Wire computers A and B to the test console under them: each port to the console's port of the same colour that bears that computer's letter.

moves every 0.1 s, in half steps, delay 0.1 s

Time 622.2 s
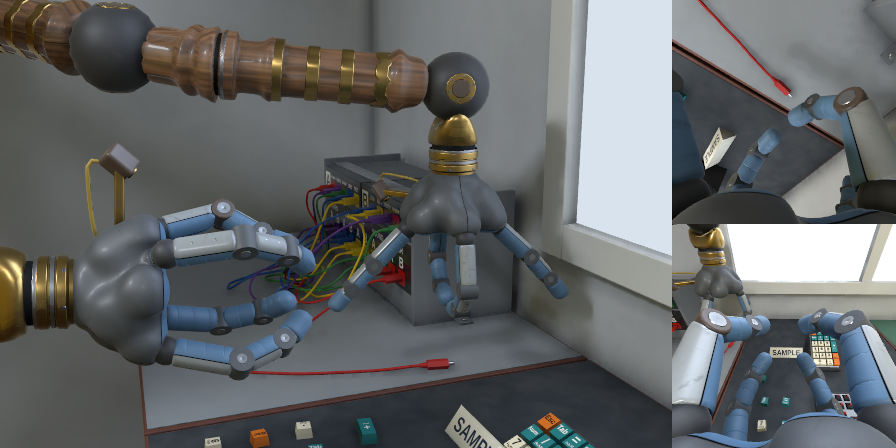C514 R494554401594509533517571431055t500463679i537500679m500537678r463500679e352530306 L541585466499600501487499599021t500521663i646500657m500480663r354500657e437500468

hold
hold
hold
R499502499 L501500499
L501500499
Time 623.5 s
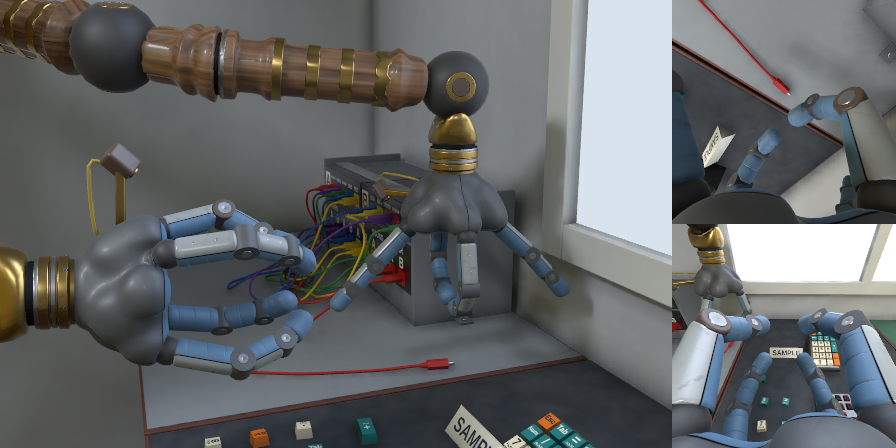C514 R494554401594509533517571431055t500463679i537500679m500537678r463500679e356526304 L541585466500600500487500599021t500521663i646500657m500480663r354500657e438500468

Re575434480
R497502497e578434486
Re581432489
Re584432495
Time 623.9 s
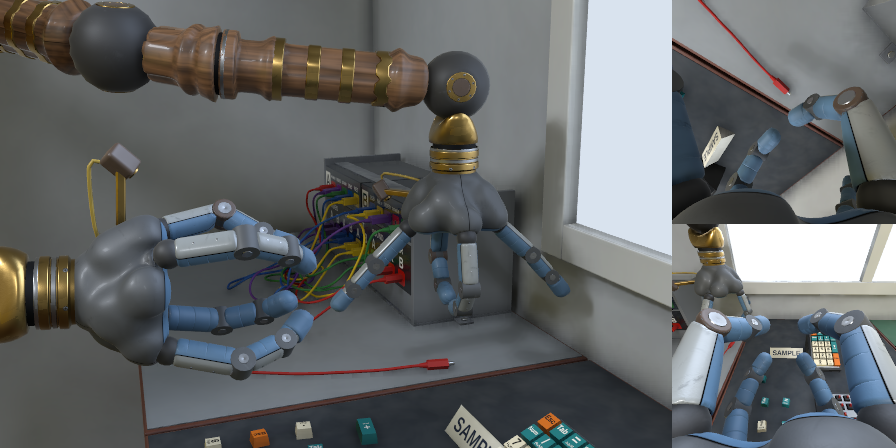C514 R494554401594509533517571431055t500463679i537500679m500537678r463500679e367513300 L541585466500600500487500599021t500521663i646500657m500480663r354500657e438500468

Re585432499
Re586436506
Re586434509
Re587436516
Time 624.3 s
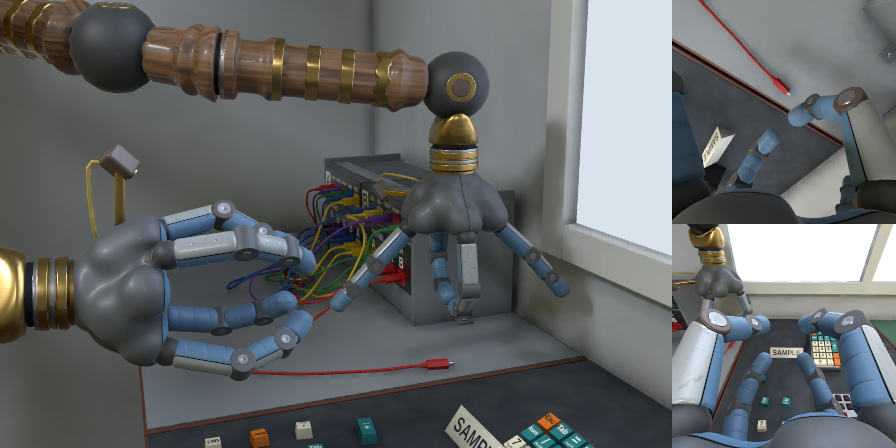C514 R494554401594509533518571431055t500463679i537500679m500537678r463500679e380498298 L541585466500600500487500599021t500521663i646500657m500480663r354500657e438500468

Re582442519
hold
hold
hold
